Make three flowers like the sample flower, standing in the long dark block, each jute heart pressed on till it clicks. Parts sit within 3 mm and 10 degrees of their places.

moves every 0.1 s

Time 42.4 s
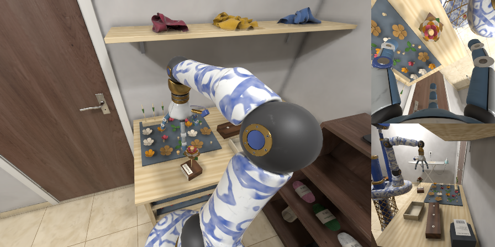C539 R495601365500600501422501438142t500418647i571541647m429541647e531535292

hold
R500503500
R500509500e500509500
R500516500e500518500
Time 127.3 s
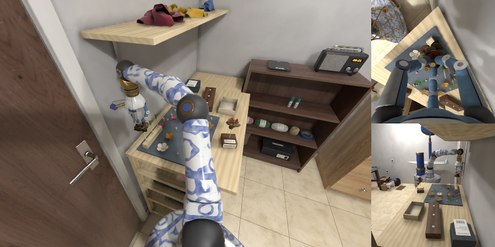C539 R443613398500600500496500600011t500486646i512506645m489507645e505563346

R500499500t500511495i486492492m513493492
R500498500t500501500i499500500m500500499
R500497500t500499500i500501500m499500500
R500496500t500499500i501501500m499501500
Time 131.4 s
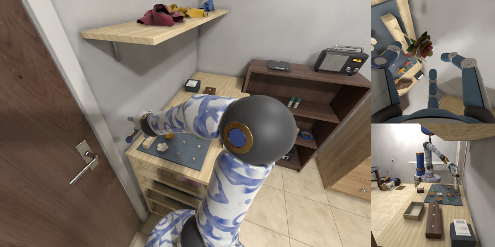C539 R447608391459553574474415547071t500424647i523513646m477513646e524534294

hold
R500500501
R499504503t500497499
R497508505
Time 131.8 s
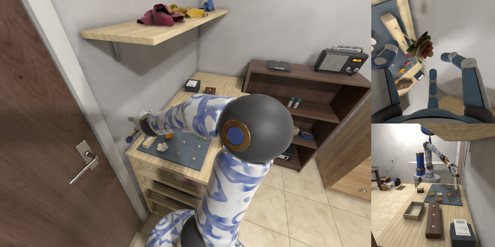C539 R447609391458553574474415546074t500419646i523513646m477513646e524534295

R495513508
R494516511e497505524
R495515510e499506523
R497510506e501505517
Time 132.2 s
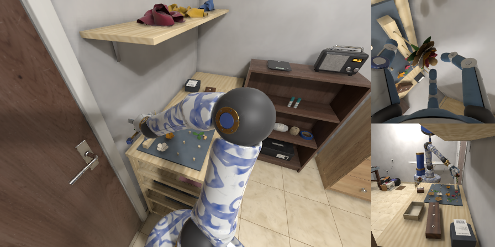C539 R445615395458553574475415546075t500418646i523513646m477513646e523536304

R498505503500500499500e501503510
R499503502e500502505
Re500501501
hold
hold
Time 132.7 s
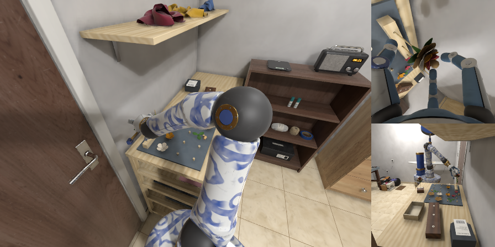C539 R445615396459553574474415546075t500418646i523513646m477513646e523537307

Ri497499501m503499501
hold
hold
Ri497499500m502498500
Ri498498500m502498500
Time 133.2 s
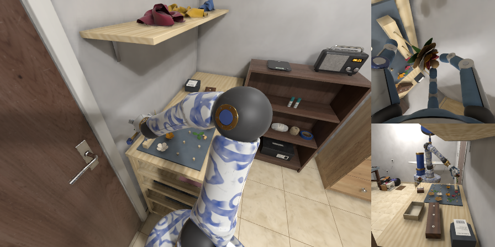C539 R445615396459553574474415546070t500418646i520512647m480511647e523537307

Ri498498500m502498500
Ri498498500m503499500
Ri497499500m503499500
Ri497499500
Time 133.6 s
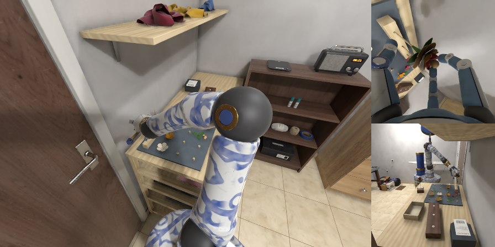C539 R445615396459553574474415546066t500418646i517510647m483510647e523537307

Ri497499500m503498500
Ri497498500
Rm503498500
Ri498498500
Ri497499500m503499500
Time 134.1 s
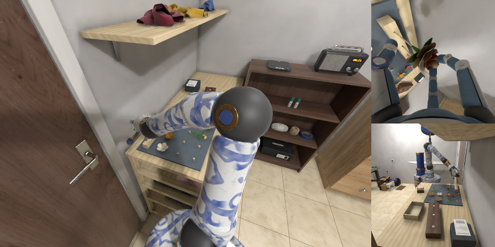C539 R445615396459553574474415546063t500418646i515509648m485508648e523537307

hold
Ri497499500m503499500
Ri497499500m503499500
Ri496499500
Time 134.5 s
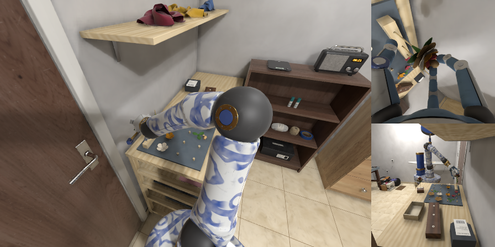C539 R445615396459553574474415546062t500418646i515509649m485509649e523537307

R500499500
R500497500
R499495500
R499492499
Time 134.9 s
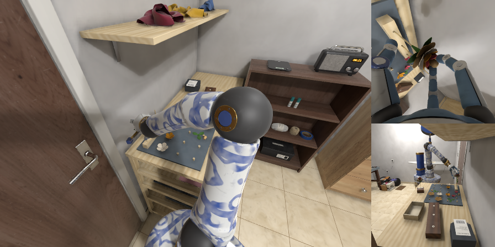C539 R445614396459553574474415546062t500418646i514508650m485508649e522537306

R500488499
R500484499e487492479
R500480500501500501500e483492474
R500477500e481493471
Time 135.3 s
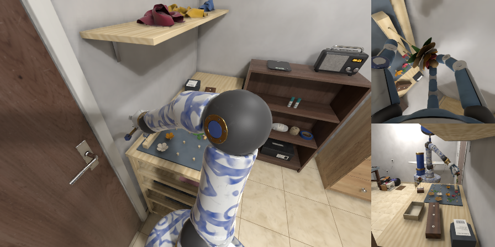C539 R444608396458553574474415546062t500418646i514508650m485508649e517534297

R500478499e484495474
R500480500500501500500e492497483
R501481501500502500500e502499491
R500479500501502500500e511500497
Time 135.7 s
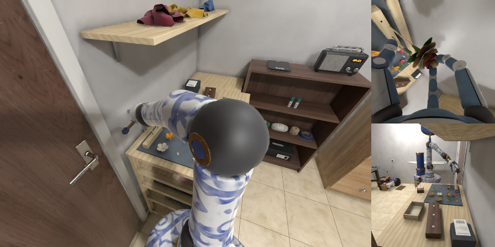C539 R444600396460553575475415547062t500418646i514508650m485508649e513532289

R500471500501502500500
R500461500500504500500
R501456500499505500500
R500457500499504500500
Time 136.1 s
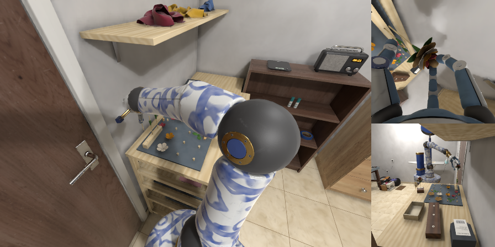C539 R444585395463553577477415548062t500418646i514508650m485508649e523534291

R500472500
R500489501
R499498501501501500500
hold
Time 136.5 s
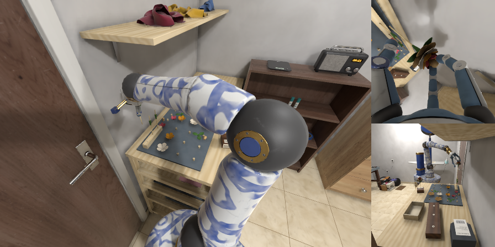C539 R444578395465553577478415548062t500418646i514508650m485508649e525534292

hold
hold
hold
hold
B494497500
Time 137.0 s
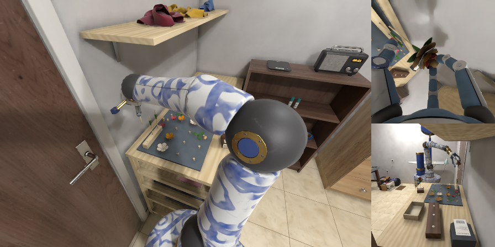C539 R444578395465553578478415548062t500418646i514508650m485508649e525534291

B484491500
B473484501
B465480501
B461478501
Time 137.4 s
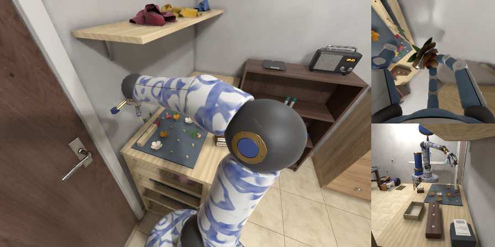C539 R444578395465553578478415548062t500418646i514508650m485508649e525534291

B461478501
B465481501
B474486500
B486492500
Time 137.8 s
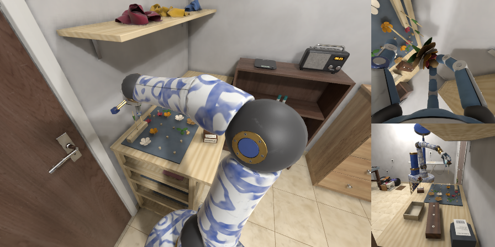C539 R444577396465553578479415548062t500418646i514508650m485508649e525534292

B494495500
B494491500
B487482501
B481474501
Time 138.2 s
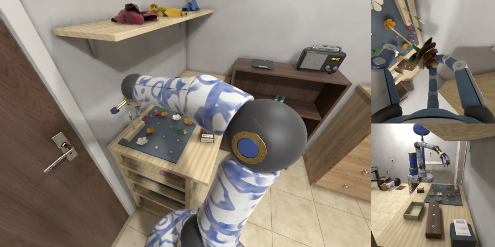C539 R444578395465553578478415548062t500418646i514508650m485508649e527534291

B477470501
B476469500
B478471500
B482476501
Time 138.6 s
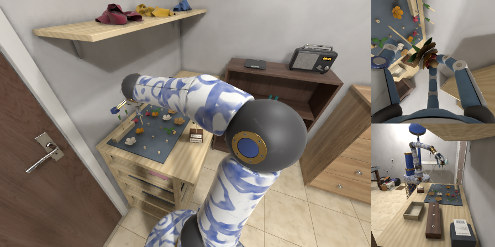C539 R444578395465553578479415548062t500418646i514508650m485508649e525534291

B488484501
B494492500
B497492500
R499500500 B496484500
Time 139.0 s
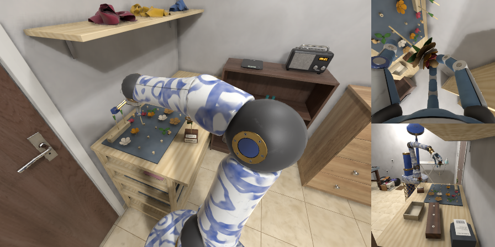C539 R444578395465553578478415548062t500418646i514508650m485508649e526534292

B493473500
B490465500
B489461500
B489462500
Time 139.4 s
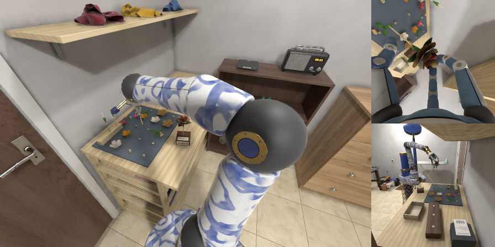C539 R444578395465553578478415548062t500418646i514508650m485508649e525534291

B490468500
B493476500
B496487500
B499492500
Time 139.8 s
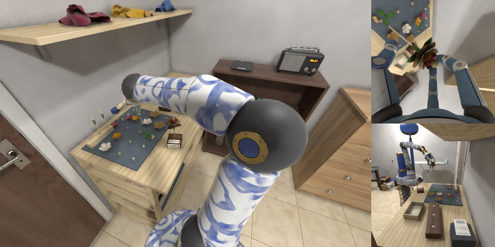C539 R444578395465553578479415548062t500418646i514508650m485508649e525534291

B501485500
B503472501
B504460502
B504455502
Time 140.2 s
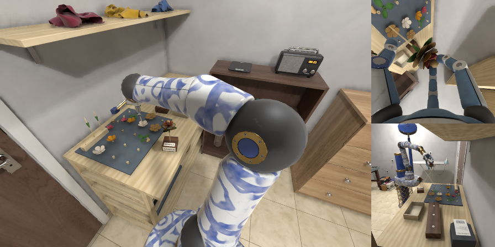C539 R444578395465553578478415548062t500418646i514508650m485508649e527534293

B503458502
B502466501
B502479501
B502491500
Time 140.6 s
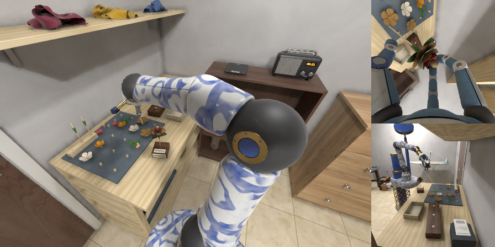C539 R444578395465553578479415548062t500418646i514508650m485508649e525534291

B504492500
B509483501
B515472501
B520462501
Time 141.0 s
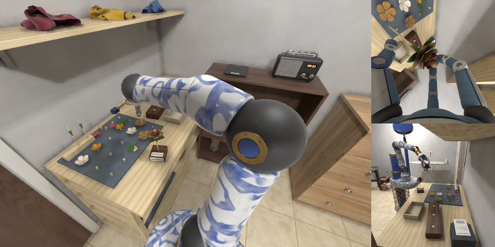C539 R444578395465553578478415548062t500418646i514508650m485508649e525534291

B525455502
B528449503
B530444502
B531442502
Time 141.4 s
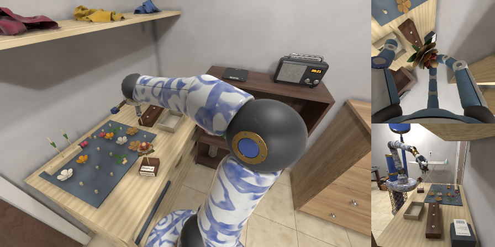C539 R444578395465553578478415548062t500418646i514508650m485508649e525534291

B531442502
B530445502
B527449502
B524455502
